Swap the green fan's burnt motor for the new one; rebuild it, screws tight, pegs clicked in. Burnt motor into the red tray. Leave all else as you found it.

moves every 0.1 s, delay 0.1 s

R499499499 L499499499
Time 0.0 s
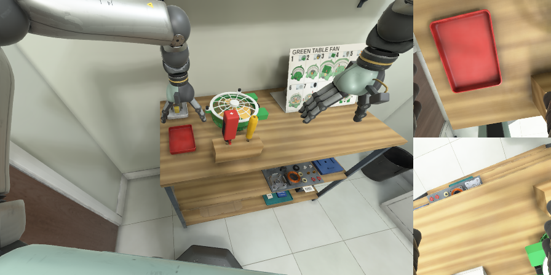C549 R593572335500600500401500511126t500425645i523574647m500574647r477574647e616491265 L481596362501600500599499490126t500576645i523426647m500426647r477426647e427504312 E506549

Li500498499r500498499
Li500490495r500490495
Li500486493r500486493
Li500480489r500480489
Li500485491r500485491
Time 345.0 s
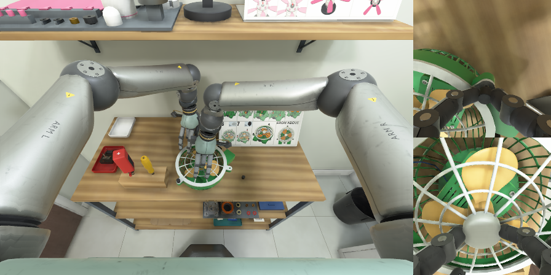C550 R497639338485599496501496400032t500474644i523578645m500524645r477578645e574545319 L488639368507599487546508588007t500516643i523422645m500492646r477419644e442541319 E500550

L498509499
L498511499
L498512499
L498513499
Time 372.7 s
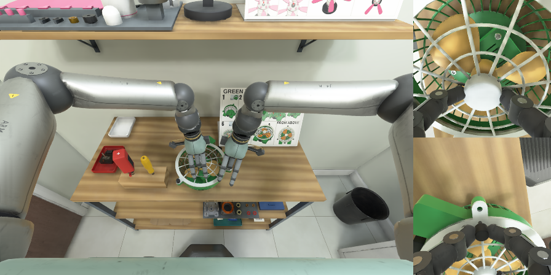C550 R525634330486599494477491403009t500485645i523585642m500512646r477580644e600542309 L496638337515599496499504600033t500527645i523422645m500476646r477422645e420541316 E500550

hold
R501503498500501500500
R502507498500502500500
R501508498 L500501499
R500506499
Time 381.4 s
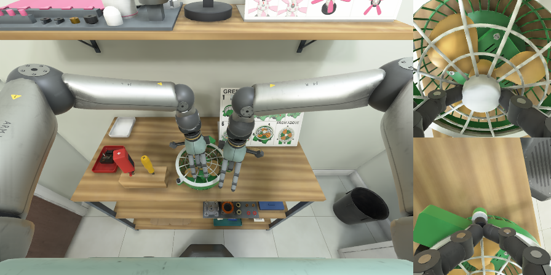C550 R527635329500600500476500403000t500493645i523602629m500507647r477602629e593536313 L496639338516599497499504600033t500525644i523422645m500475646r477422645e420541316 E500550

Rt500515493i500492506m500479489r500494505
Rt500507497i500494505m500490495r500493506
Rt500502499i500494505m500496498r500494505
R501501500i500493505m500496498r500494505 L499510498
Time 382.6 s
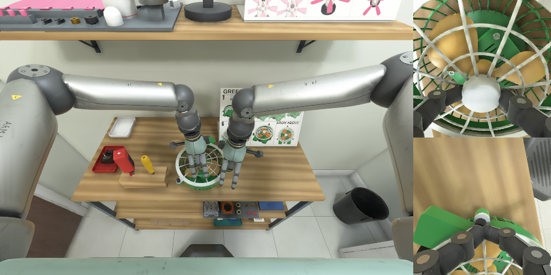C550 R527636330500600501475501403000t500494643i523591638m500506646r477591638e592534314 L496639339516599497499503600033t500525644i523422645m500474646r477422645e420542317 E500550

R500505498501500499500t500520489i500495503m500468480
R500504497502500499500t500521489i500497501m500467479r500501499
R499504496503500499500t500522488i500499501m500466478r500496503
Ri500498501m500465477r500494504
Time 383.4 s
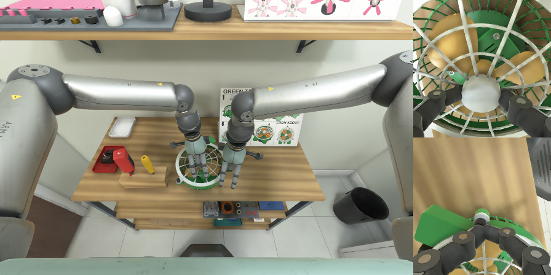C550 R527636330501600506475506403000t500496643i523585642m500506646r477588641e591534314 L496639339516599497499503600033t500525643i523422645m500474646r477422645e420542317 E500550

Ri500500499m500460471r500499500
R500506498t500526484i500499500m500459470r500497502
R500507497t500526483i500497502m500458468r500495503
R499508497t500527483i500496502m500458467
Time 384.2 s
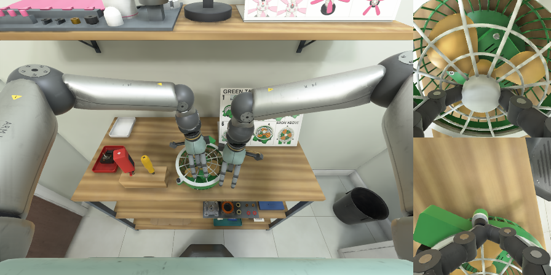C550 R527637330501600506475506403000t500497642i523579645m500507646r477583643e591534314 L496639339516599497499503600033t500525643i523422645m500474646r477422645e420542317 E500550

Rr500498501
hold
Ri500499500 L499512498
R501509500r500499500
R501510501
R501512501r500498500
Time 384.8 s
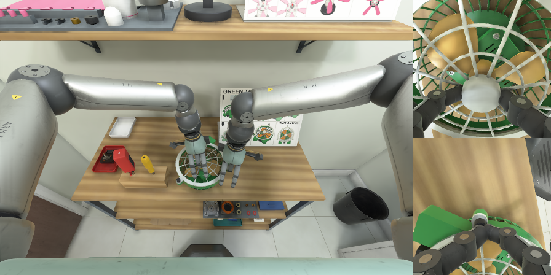C550 R527637330501600506475506403000t500497642i523577645m500507646r477580644e591534314 L496639339516599497499503600033t500525643i523422645m500474646r477422645e420542317 E500550

R501513500r500497501
R501510499
R501511499
hold
hold
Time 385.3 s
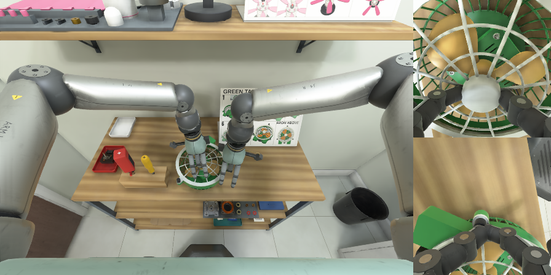C550 R527638330501600506475506403000t500497642i523577645m500507646r477578645e591535314 L496639339516599497499503600033t500525643i523422645m500474646r477422645e420542317 E500550

R501507499 L499510498t500490497m500518495
R501503499 L499507498t500501500m500501500
R501499499 L499505498m500500501
R500495499 L499502498m500500501
R500491499 L499499497t500501500
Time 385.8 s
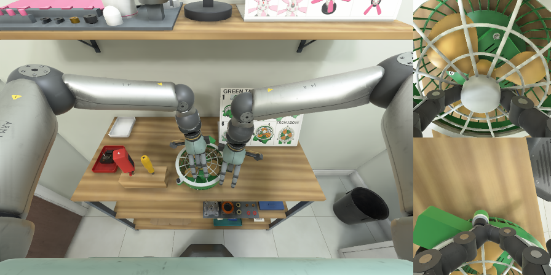C550 R527637329501600505475505403000t500497642i523577645m500507646r477577645e591534313 L496639338516599496499504600036t500526643i523422645m500472646r477422645e420541316 E500550

R500488499 L499498497t500502500m500500499
R500490498 L499498497t500506500i500498499m500496499r500498499
R499494499 Lt500507501i500488494m500495499r500488493
Lt500508501i500486492m500496500r500483491
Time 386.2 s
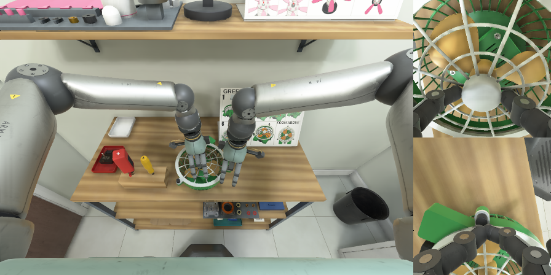C550 R527633329501600505475505403000t500497642i523577645m500507646r477577645e592532312 L496638337516599496499504600042t500530643i523421645m500470646r477421645e420541316 E500550

R500499499 Lt500505502i500486492r500484490
Rt500524484i500497501m500459468r500497501 Lt500502501i500487491m500499501r500487491
Rt500519488i500493503m500466476r500493503 Li500489492r500495496
Rt500513492i500493503m500474484r500493503 Lr500492493
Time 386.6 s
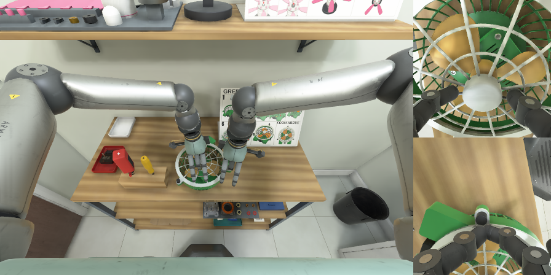C550 R527632329501600505475505403000t500497643i523576645m500507646r477576646e592531312 L496638337516599496499504600051t500535645i523404634m500467646r477403634e420541316 E500550

Rt500506496i500493503m500483491r500493503 Li500496496r500496496
Rt500500499i500493502m500493497r500493502 Lr500497497
R499501498t500498500i500502499m500498499r500502499 L500501499i500499499r500497497
Ri500512495r500512495 Lr500497498
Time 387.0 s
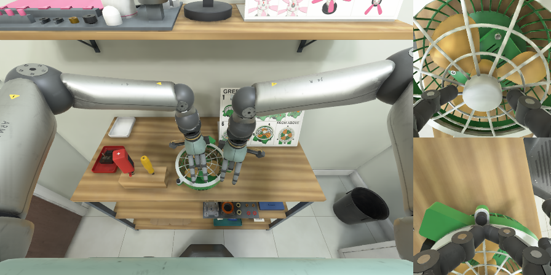C550 R527633329501600505475505403000t500494643i523569649m500507646r477569649e592532312 L496638337516599496499504600051t500535645i523400632m500467647r477401632e420541316 E500550

Ri500517493m500498499r500517493 Li500497498
Ri500515493r500515493 Li500496497r500497497
Ri500510495r500510495 Li500498498
R503494499t500497500i500507496m500501500r500507496 L499493499t500504500m500497500
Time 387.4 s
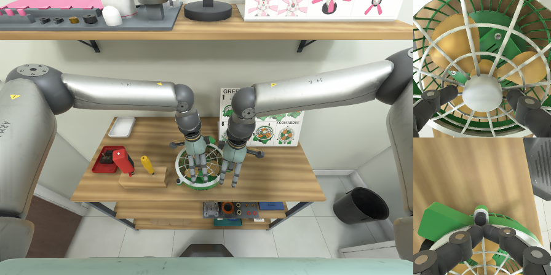C550 R527633329501600505475505403000t500492643i523584642m500507646r477584642e592532312 L496638337516599496499504600050t500535645i523398630m500467647r477398630e420541316 E500550

R509484500t500482502i500509494m500517502r500509494 L499480499t500508500i500499499m500493500
R521482502t500466502i500512491m500533502r500513491e519487489 L491471497t500510500m500491500
R538491503499500500500t500464500i500513490m500535500r500512491 L476467494501500501500t500507500
R548501504t500474499i500508494r500508493 L462471492501500502500e470479486
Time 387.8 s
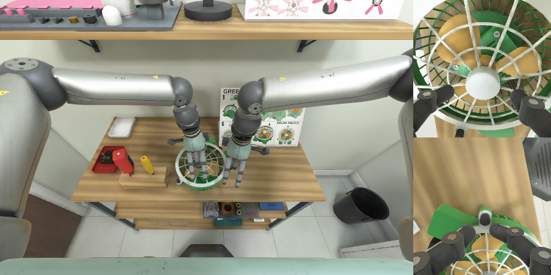C550 R533627329501600505475505403038t500472646i523596634m500528649r477597634e600528307 L493630336516599496499504600064t500542645i523399631m500460647r477397629e414535313 E500550

R552504505498500500500t500486499i500504497m500511498 L455474492500500502500m500498500
R552505506t500495499i500502499r500504496 L451478491500500503500e465478479
R552505506499500500500r500504496 L450480490500500503500e467476476
R550504505499500500500m500499500r500504496 L451480490500500503500e469481475
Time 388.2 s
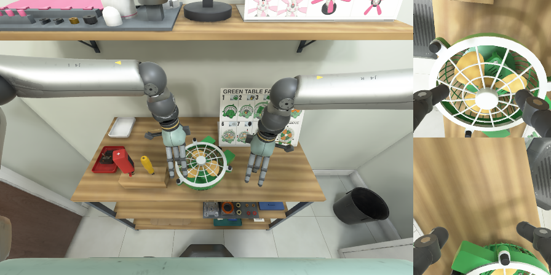C550 R553629332500600502475502403073t500454645i523603629m500544647r477599633e613530300 L476620334513599498499503600069t500544645i523399630m500458647r477397629e402528307 E500550

R544503504499500500500m500499500 L451480490500500503500e469482472
R534502503t500501501 L450479490500500503500e470480469
R522501502499500499500 L451479490500500503500e473484469
R512501501m500499500r500504496 L451480491500500503500e476484468
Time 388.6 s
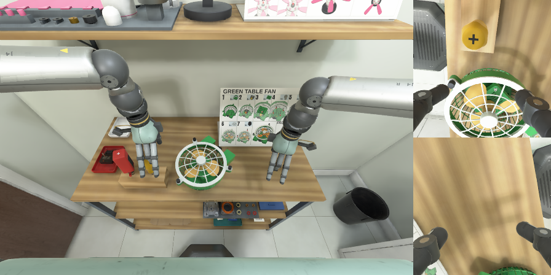C550 R573631334499600500475500403072t500454645i523602630m500544647r477598633e624532289 L452610330508600498499502600069t500544645i523399630m500457647r477397629e384518290 E500550

R504500500t500501500 L450480491500500503500e477487467
L450482490501500503500e476495467
Rr500504496 L450486490501500503500e478498468
L450495490500500503500e482500471
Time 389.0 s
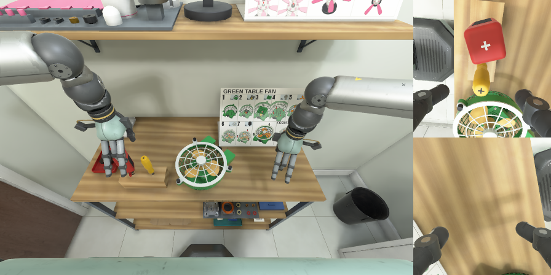C550 R575631334500600500475500403071t500455645i523601630m500543647r477598633e625532289 L431603326505600500499500600069t500544645i523399630m500457647r477397629e374515274 E500550

L452506491500500503500e483508475
L460521492500500503500
Rr500504496 L473537494
L485546496
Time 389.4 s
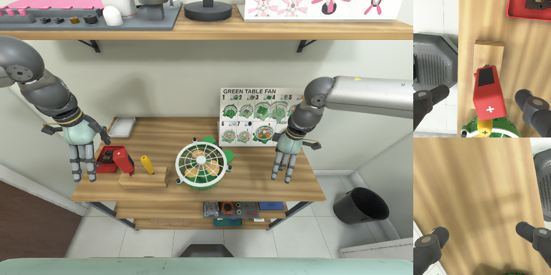C550 R575631334500600500475500403070t500455645i523601630m500543647r477598633e625532289 L412608323502600500499500600069t500544645i523399630m500457647r477397629e367521266 E500550

L491549497
L495540498501500501500
Rr500504496 L497529498e498517505
L498516498e498515503
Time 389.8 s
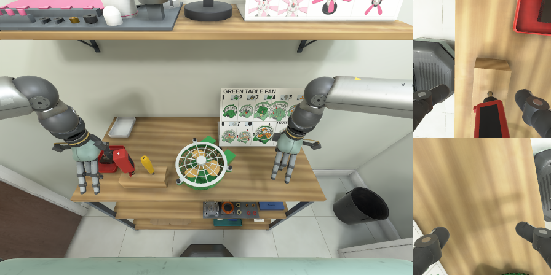C550 R575631334500600500475500403070t500456645i523601630m500543647r477598633e625531289 L408627322500600499499501600069t500544645i523399630m500457647r477397629e366529268 E500550

L499506498
hold
Rr500504496
hold
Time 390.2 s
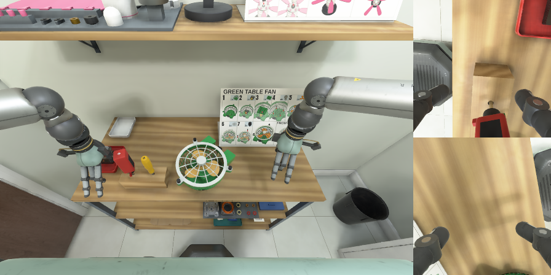C550 R575632334500600500475500403070t500456645i523601630m500543647r477597634e625532289 L407630322500600500499500600069t500544645i523399630m500457647r477397629e365532268 E500550

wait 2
Rr500504497 L500498499
R501499500
L501499500
R500499499r500504496
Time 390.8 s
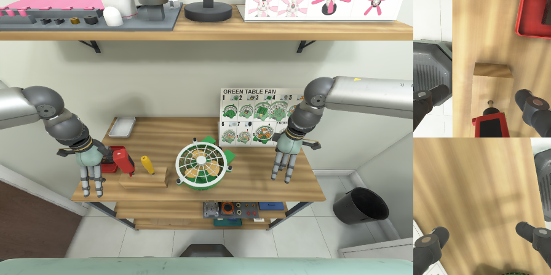C550 R575631335500600500475500403070t500456645i523601630m500543647r477599632e625532289 L407630322500600500499500600069t500544645i523399630m500457647r477397629e365532268 E500550

hold
Rr500504497 L499498498
Rr500503498 L491496498
Rr500503497 L481493498
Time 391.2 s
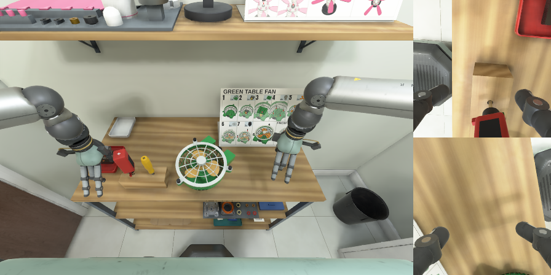C550 R575631334500600500475500403070t500456645i523601630m500543647r477601631e625532289 L407630322500600500499500600069t500544645i523399630m500457647r477397629e365532268 E500550

L472490498
Rr500502498 L468489497
L473490498
L482493499
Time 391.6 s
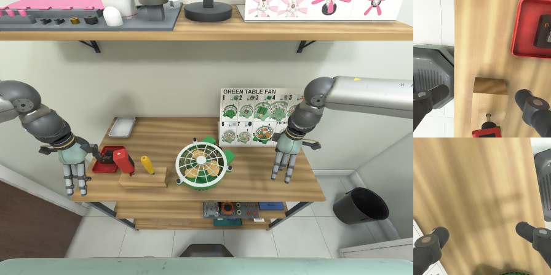C550 R575631334500600500475500403070t500456645i523601630m500543647r477600631e625532289 L394625322501600500499500600069t500544645i523399630m500457647r477397629e361535259 E500550

L492496500
L498498499
hold
hold
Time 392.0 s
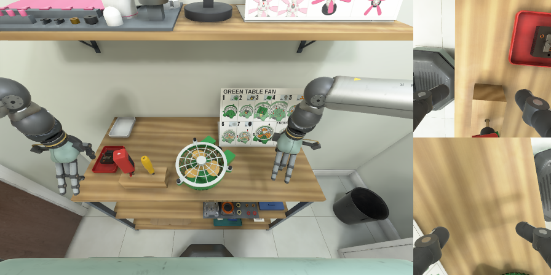C550 R575631334500600500475500403070t500456645i523601630m500543647r477601631e625532289 L391625322500600500499500600069t500544645i523399630m500457647r477397629e361535258 E500550

hold
hold
hold
hold
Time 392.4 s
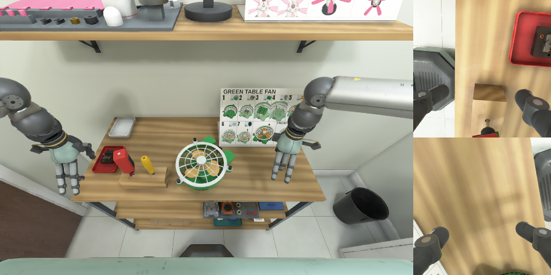C550 R575631334500600500475500403070t500456645i523601630m500543647r477601631e625532289 L391625322500600500499500600069t500544645i523399630m500457647r477397629e361535258 E500550

hold
hold
hold
hold
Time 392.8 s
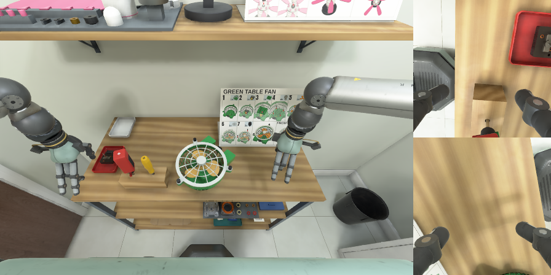C550 R575631334500600500475500403070t500456645i523601630m500543647r477601631e625532289 L391625322500600500499500600069t500544645i523399630m500457647r477397629e361535258 E500550

done
